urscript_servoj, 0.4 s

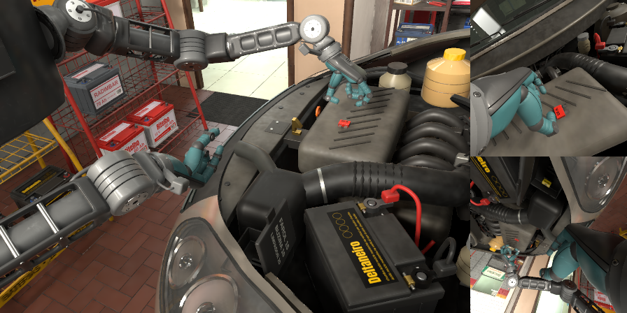R joints 64 33 -77 105 -78 34 -29, 487 127 979, 11 97 22, -9 23 -97, 19, tips 15 23 125, 15 71 125, 6 44 74, -10 40 66. L joints 37 52 -12 65 66 -66 -13, 631 551 859, 2 -16 -99, -100 2 -3, 28, tips 16 -18 107, 16 -77 107, 6 -44 74, -10 -40 66. Torso joints 268. Camera 830 -363 1367, -43 69 -58, 88 46 -10
servoj([1.1247, 0.5787, -1.3377, 1.8301, -1.3635, 0.5861, -0.5100]) # right
rq_move(204) # right
set_thumb([0.015, 0.023, 0.125]) # right
set_index([0.015, 0.071, 0.125]) # right
set_middle([0.006, 0.044, 0.074]) # right
set_ring([-0.010, 0.040, 0.066]) # right
servoj([0.6439, 0.9043, -0.2152, 1.1327, 1.1598, -1.1478, -0.2256]) # left
rq_move(182) # left
set_thumb([0.016, -0.018, 0.107]) # left
set_index([0.016, -0.077, 0.107]) # left
set_middle([0.006, -0.044, 0.074]) # left
set_ring([-0.010, -0.040, 0.066]) # left
set_torso([0.268])

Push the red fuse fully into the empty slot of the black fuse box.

servoj([1.1256, 0.5787, -1.3377, 1.8299, -1.3636, 0.5870, -0.5099]) # right
rq_move(203) # right
set_ring([-0.010, 0.040, 0.065]) # right
servoj([0.5848, 0.8830, -0.2098, 1.1275, 1.1530, -1.0866, -0.2325]) # left
rq_move(191) # left
set_thumb([0.016, -0.019, 0.107]) # left
set_index([0.016, -0.076, 0.107]) # left
